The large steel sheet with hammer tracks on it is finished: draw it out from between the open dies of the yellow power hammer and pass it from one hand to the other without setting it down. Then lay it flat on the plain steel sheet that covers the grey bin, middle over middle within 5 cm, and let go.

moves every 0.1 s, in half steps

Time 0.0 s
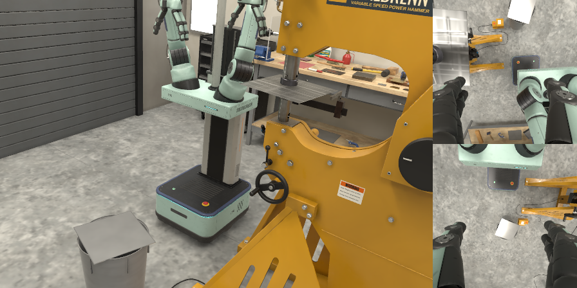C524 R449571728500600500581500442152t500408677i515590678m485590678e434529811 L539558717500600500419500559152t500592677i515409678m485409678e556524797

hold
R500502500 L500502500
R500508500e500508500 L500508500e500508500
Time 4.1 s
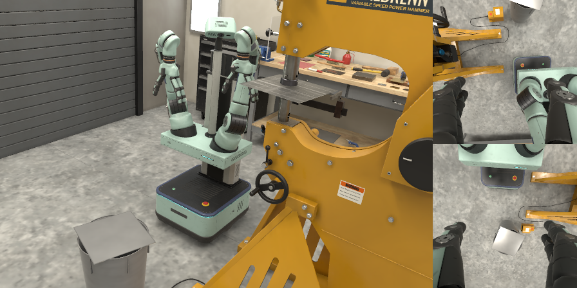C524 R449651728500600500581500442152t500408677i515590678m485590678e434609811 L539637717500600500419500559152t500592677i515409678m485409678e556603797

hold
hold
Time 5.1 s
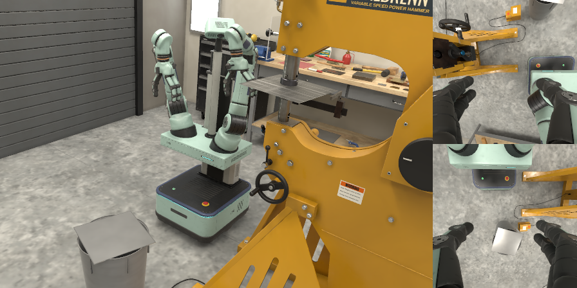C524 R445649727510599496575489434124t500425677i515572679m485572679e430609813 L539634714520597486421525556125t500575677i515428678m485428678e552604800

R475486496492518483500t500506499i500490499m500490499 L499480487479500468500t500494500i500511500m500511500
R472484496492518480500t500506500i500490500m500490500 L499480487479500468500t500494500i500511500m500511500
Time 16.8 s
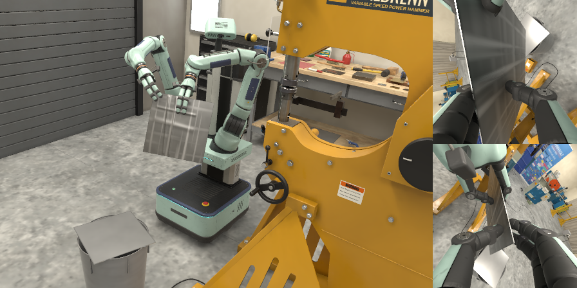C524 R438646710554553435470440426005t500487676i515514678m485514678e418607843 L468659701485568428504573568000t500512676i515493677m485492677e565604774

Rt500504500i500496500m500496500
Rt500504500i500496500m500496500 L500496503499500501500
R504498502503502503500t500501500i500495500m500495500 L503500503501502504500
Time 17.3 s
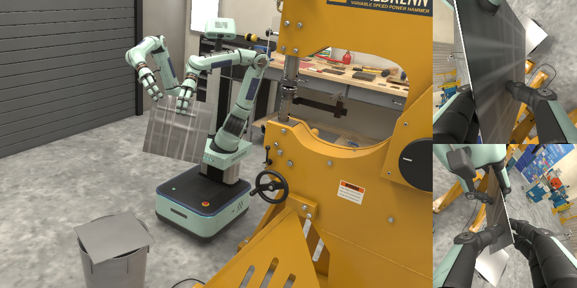C524 R439646710552555435470441425000t500488677i515511679m485510678e418607843 L469660701483570430502571570000t500511676i515493677m485492677e566604775

R518502502512504522500t500521489i500486493m500486493 L507522505513506520500
R525502504513506526500t500526485i500481490m500482490 L508528506517508525500
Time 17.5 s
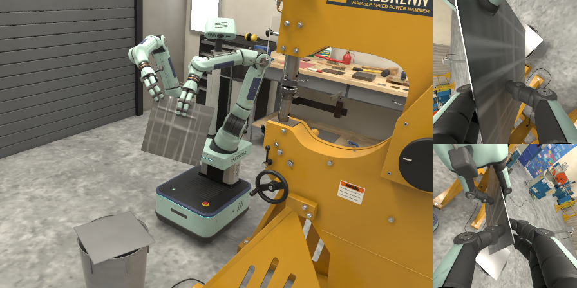C524 R441647710547562437473442423000t500490676i515510678m485509677e419607842 L469663702477572435499567574000t500511676i515493677m485492677e568605779

R527502503516508529500m500483492 L508532506520508528500
R528502501517508530500t500524487m500483492 L508534506520508531500
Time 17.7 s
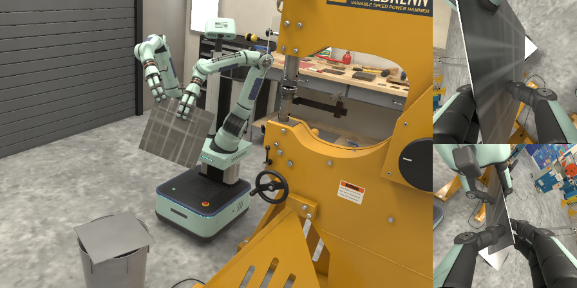C524 R443648711539570440477444420000t500491675i515510677m485509677e421606841 L469667702468574441496561579000t500511676i515493677m485492677e571606782

R528502501516506532500 L507532507521508532500t500474486m500517491
R527502503514506530500 L504532510521508532500
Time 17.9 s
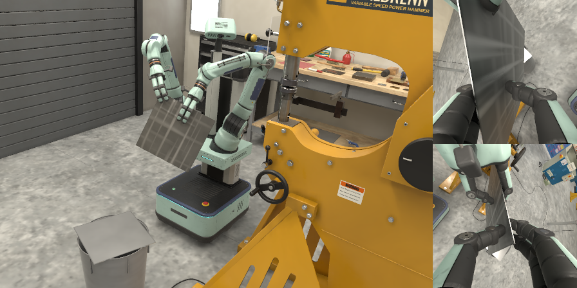C524 R446648711530577444481447417000t500491675i515510677m485509677e423606838 L470671703458574448492554584000t500511676i515492677m485492677e575607784

R527502503514508530500 L501530510520510531500
R530502503516508532500 L499530511521510529500
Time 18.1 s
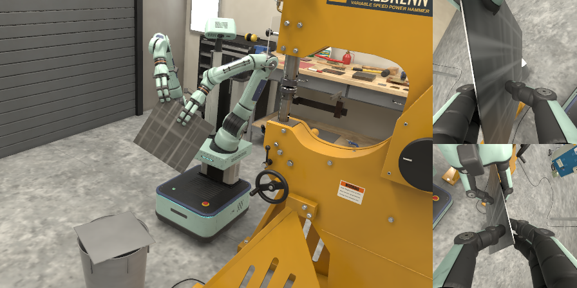C524 R448649711520583447485450415000t500491675i515509677m485509677e426605835 L470674704448573455489547588000t500511676i515492677m485492677e579608783

R530504503516508532500 L501528510521510529500
R525502501514506528500 L499524511519508526500
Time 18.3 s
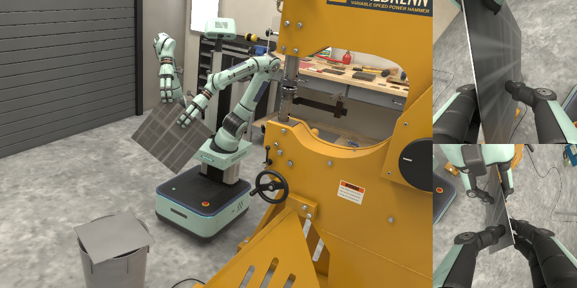C524 R451650711509587452488453413000t500491675i515509677m485509677e429605831 L469678705439570462488539591000t500511676i515492677m485492677e583610781

R521500502512506522500 L498518510516508523500
R515500502509504516500 L498512507513508518500
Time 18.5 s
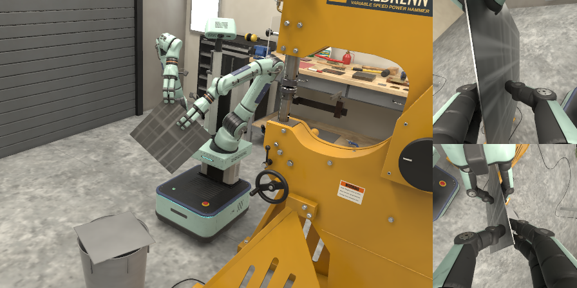C524 R453650712500590456490456411000t500491675i515509677m485509677e432605827 L469680706433567468488532594000t500510675i515492677m485492677e587612777

R511500501505502512500 L500508506509506510500
hold
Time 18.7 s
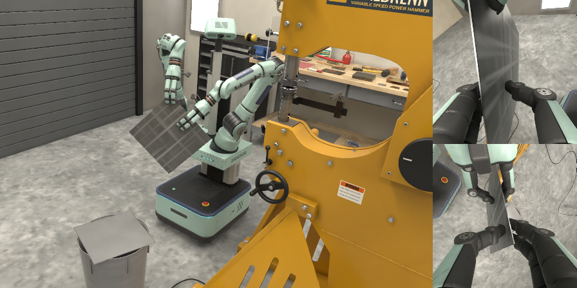C524 R454651711496591458491458410000t500491675i515509677m485509677e434605825 L469681707429565472489528595000t500510675i515492677m485492677e589613775

hold
hold
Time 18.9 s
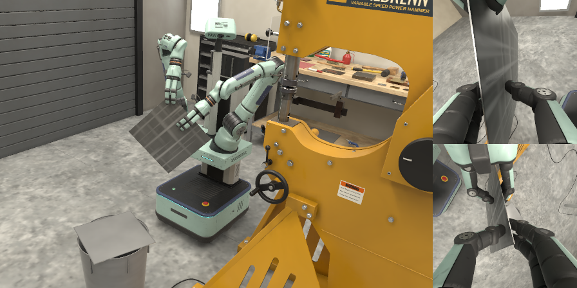C524 R454651711496591458491458410000t500491675i515509677m485509677e435605825 L469681707429565473489528595000t500510675i515492677m485492677e589613774

hold
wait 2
R503494503 L501494501
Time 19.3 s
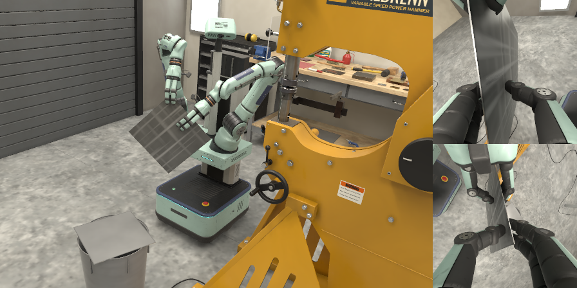C524 R454651711496591458491458410000t500491675i515509677m485509677e435605825 L469681707429565473489528595000t500510675i515492677m485492677e589613774

hold
hold
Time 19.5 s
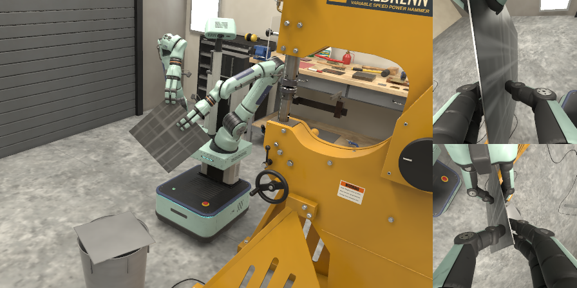C524 R454650712496591458491458410000t500491675i515509677m485509677e435605825 L469681707429565473489528595000t500510675i515492677m485492677e589613775

hold
Lt500476487m500516492
Rm500482491 L501496501t500488495i500507497m500508497
L501494501t500501500i500501500m500501500
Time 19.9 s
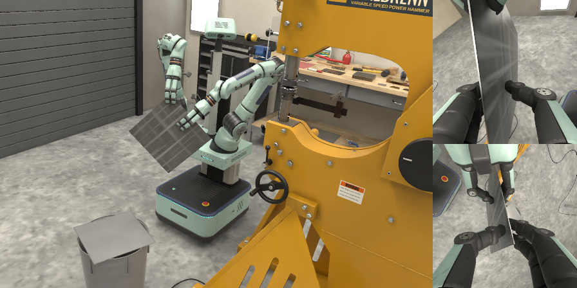C524 R454650712496591458491458410000t500491675i515509677m485509677e435605825 L469681707429565473489528595000t500511676i515492677m485492677e589613775

Li500499500m500499500
L503494500
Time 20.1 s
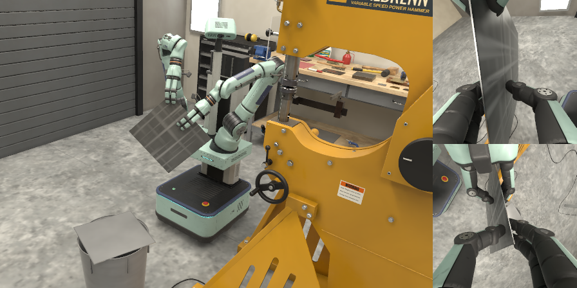C524 R454651712496591459491458410000t500491675i515509677m485509677e435605825 L469680707429565473489528595000t500513676i515491678m485491678e589613775

Lt500499499i500499499m500499499
L504498502t500500499i500498499m500499499
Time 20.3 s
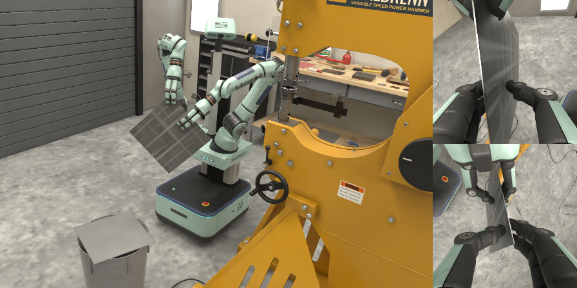C524 R454651712496591459491458410000t500491675i515509677m485509677e435605825 L469680707429565473489528595000t500513676i515491677m485490677e589613775

Lt500505499i500494500m500494500
L504496502t500510500i500489501m500489501
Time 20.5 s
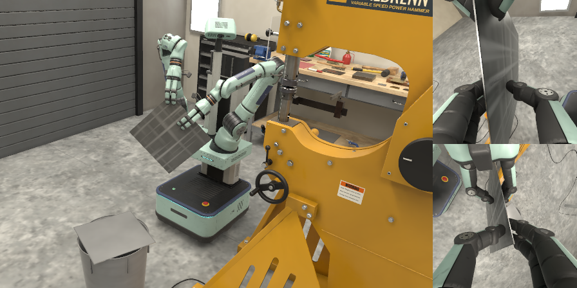C524 R454651712496591459491458410000t500491676i515509677m485509677e435605825 L469680707429565473489528595003t500514676i515489677m485489677e590613776

L511490501t500514500i500487501m500487501
R499492501 L521480500t500513501i500487501m500487501
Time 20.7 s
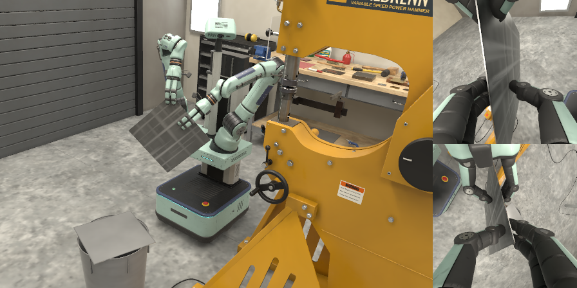C524 R454651712496591459491458410000t500491676i515509677m485509677e435605825 L470679707429565473489528595018t500522676i515481678m485481678e591614776

R496494496499502501500 L538464500t500512500i500487500m500488500
R492500488496504501500 L552448501t500511501i500488500m500488500
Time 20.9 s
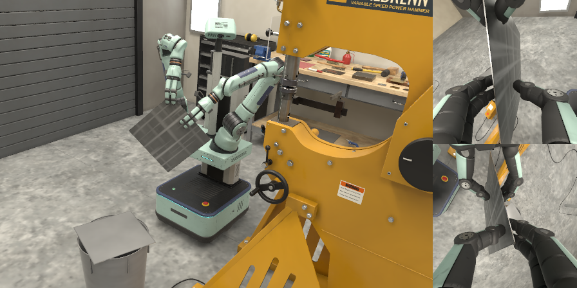C524 R454651711495591459491458410000t500491676i515509677m485509677e435605824 L474675707429565473489528595033t500530676i515474678m485474678e593615779

R485506478494508503500 L564436501t500511500i500488500m500488500
R476512468491512505500 L569434499t500511500i500488500m500488500
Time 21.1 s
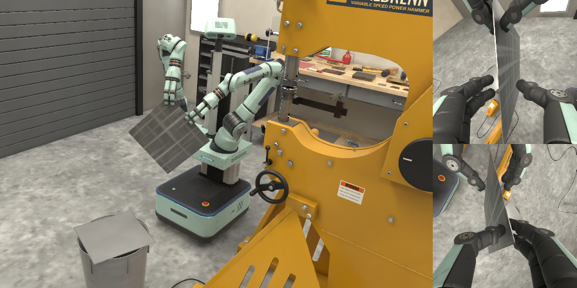C524 R453652709494590457489457410000t500491676i515509677m485509677e435605823 L480669707429565473489528595047t500536676i515467678m485467678e598618783

R467518452490516507500 L574442492t500511500i500488500m500488500
R462524440487520506500 L577452486t500512500i500488500m500488500
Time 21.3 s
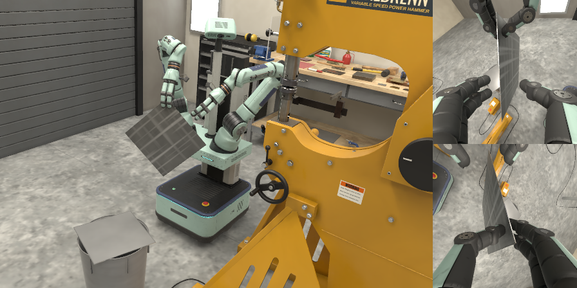C524 R449655704489589455485454412000t500491676i515509677m485509677e435606821 L488663706429564473488528595061t500543676i515460678m485460678e602621787

R454530429484524509500 L583466478t500512500i500488500m500488500
R450532424483526511500 L588476474t500512500i500488500m500488500
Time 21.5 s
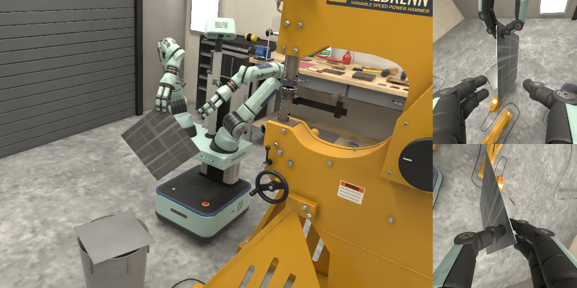C524 R444658697483586453479450416000t500491676i515509677m485509678e437607816 L496659704429565473489528595075t500550676i515453678m485453678e605624790

R448534420481526509500 L586484470t500510500i500489500m500489500e529524506
R447534418481528509500 L579488471m500492500
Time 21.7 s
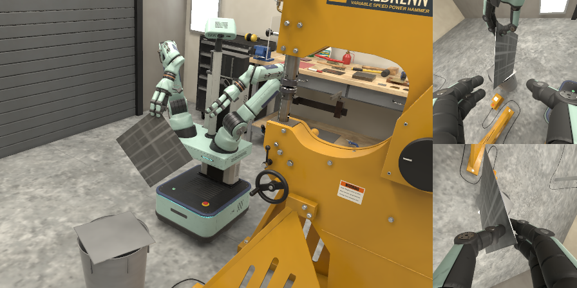C524 R438663688476583450472445421000t500491676i515509677m485510678e438609810 L506657701429564473488528595089t500557676i515446678m485446678e608626791

R446536420481528512500 L559492479
R447536418481528512500 L539496486i500498500
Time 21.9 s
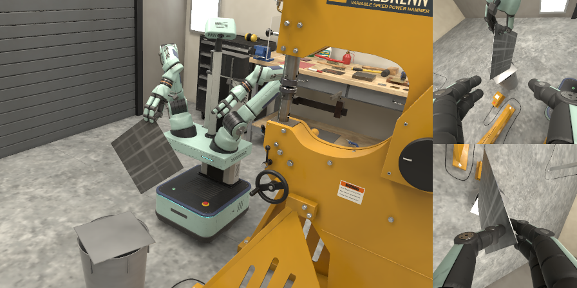C524 R432667679468579448467439428000t500491676i515510677m485510678e441611803 L513656699429564473489528595095t500560676i515443678m485442678e610628791

R447534418481528512500 L519498494
R447534418481526512500
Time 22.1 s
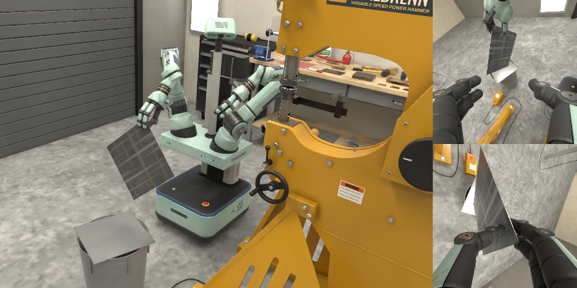C524 R426671671460575448462435435000t500491676i515510678m485510678e443615795 L515656698429565473489528595096t500560676i515442678m485442678e610628791

R450536418481526512500m500480490
R450536421483526511500
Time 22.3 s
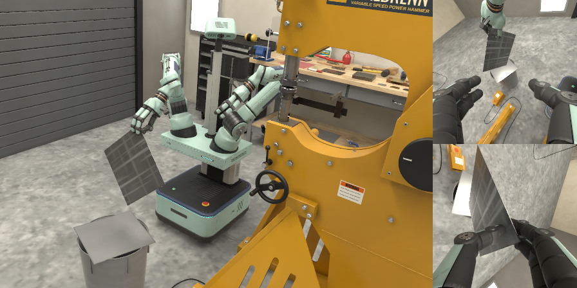C524 R421676662453571448458430442000t500491675i515510678m485510678e446620787 L515656698429565473489528595096t500560676i515442678m485442678e610628791

R451538423483522511500
R452538427483520511500
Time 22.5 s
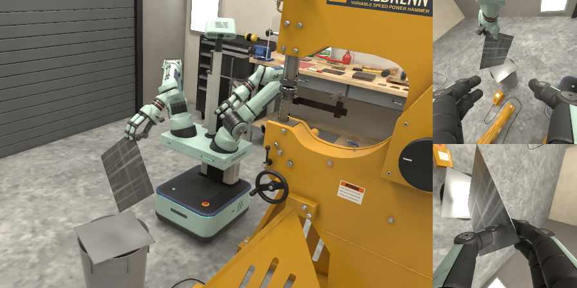C524 R416681654446567449455426449000t500491675i515511678m485510678e449627778 L515656698429565473489528595096t500560676i515442678m485442678e610628791

R454540431485520511500
R456540434487518509500t500523488i500480490m500479489
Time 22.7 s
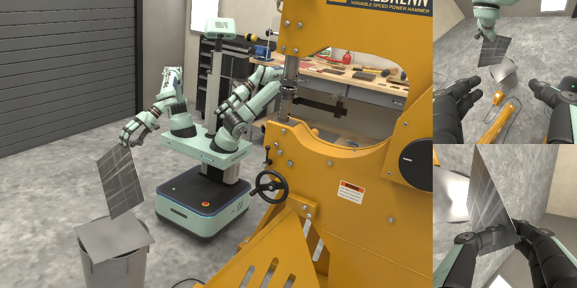C524 R410686647441564450454423456000t500491675i515511678m485511678e450635770 L515656698429565473489528595096t500560676i515442678m485442678e610628791

R463538442488516508500
R465534450488512508500
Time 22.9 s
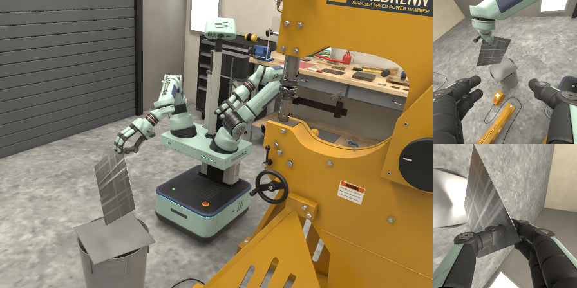C524 R406691640437561452453421461000t500491675i515511678m485511678e451645763 L515656698429565473489528595096t500560676i515442678m485442678e610628791

R474526459491510508500
R477518466493508507500
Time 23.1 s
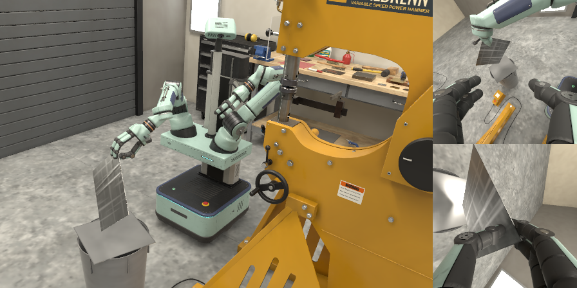C524 R403694636434559453453419465000t500491675i515511678m485511678e451653757 L515656698429565473489528595096t500560676i515442678m485442678e610628791

R487510477494504505500
R491504487494502505500
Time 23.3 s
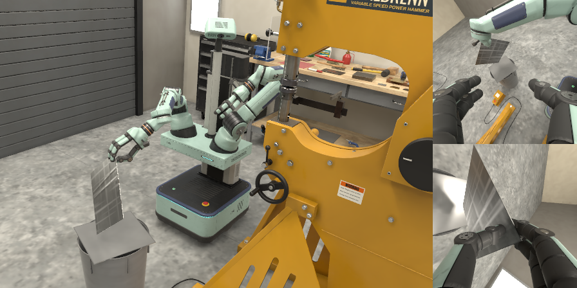C524 R401697633433558454452419467000t500491675i515511678m485511678e450659754 L515656698429565473489528595096t500560676i515442678m485442678e610628791

R497496494496502504500
hold
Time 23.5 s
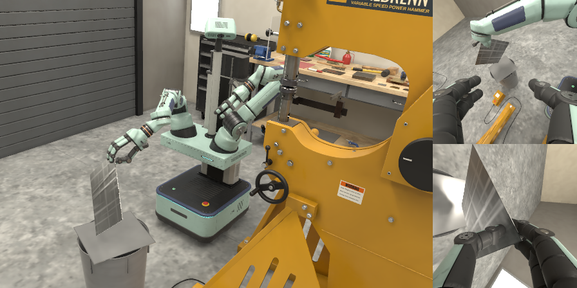C524 R400697633432557454453418468000t500491675i515511679m485511679e450661754 L515656698429565473489528595096t500560676i515442678m485442678e610628791

hold
hold
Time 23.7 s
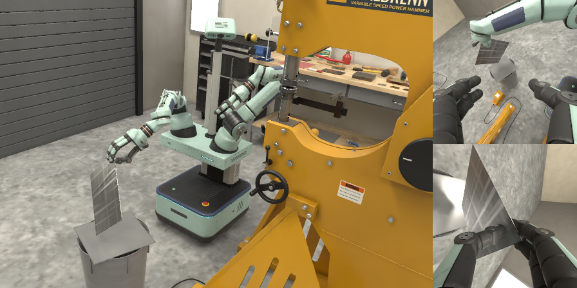C524 R400697633432557454453418468000t500491675i515511679m485511679e450661753 L515656698429565473489528595096t500560676i515442678m485442678e610628791

hold
hold
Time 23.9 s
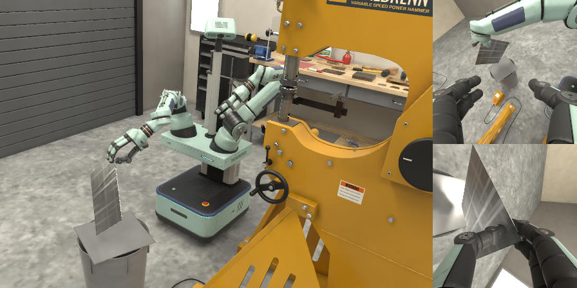C524 R400697633432557454453418468000t500491675i515511679m485511679e450661753 L515656698429565473489528595096t500560676i515442678m485442678e610628791

hold
hold
hold
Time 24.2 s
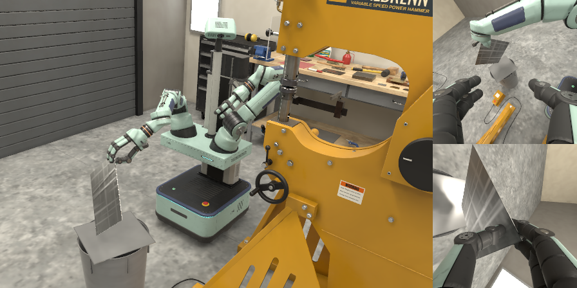C524 R400697633432557454453418468000t500491675i515511679m485511679e450661753 L515656698429565473489528595096t500560676i515442678m485442678e610628791

R507504505t500522489i500478489m500478488
R515516511
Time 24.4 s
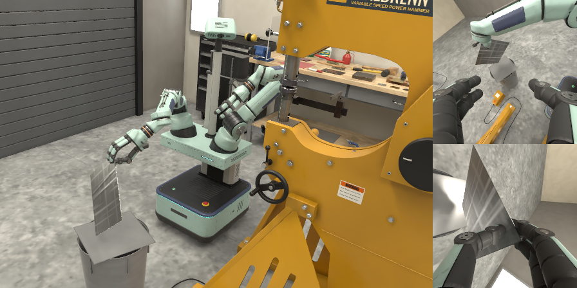C524 R401698633432557454453418468000t500491676i515511679m485511678e451660754 L515656698429565473489528595096t500560676i515442678m485442678e610628791

R533532521
R549542536
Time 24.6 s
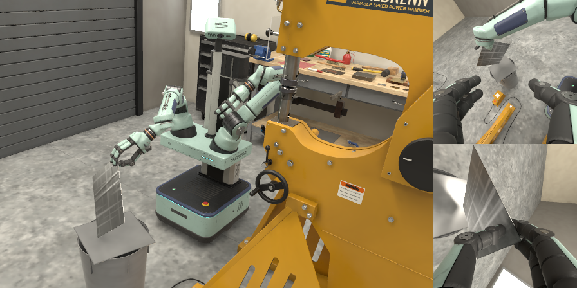C524 R405703635432557454453418468000t500491676i515511679m485511678e453657755 L515656698429565473489528595096t500560676i515442678m485442678e610628791

R567544550
R580542557
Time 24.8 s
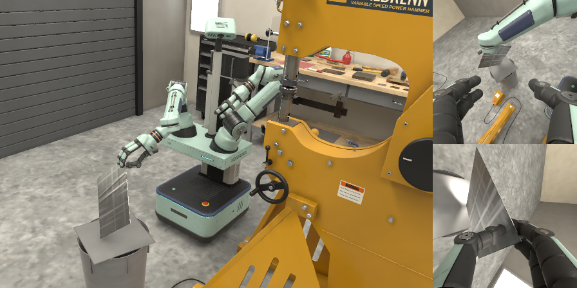C524 R413707641432556453453417469000t500491675i515511678m485510678e458650759 L515656698429565473489528595096t500560676i515442678m485442678e610628791

R584550559
R582556560500502503500
